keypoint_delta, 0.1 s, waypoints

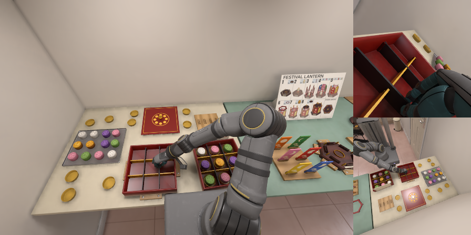R -86 697 305, -13 99 0, -99 -13 -9, 0, tips 13 35 104, 18 45 105, 3 45 105. Base. Head -5 48. Camera 732, 0 74 68, 100 0 0

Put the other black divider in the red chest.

R502506500496500500496500500t504526486i498482492m501491495 B500500500 E499500
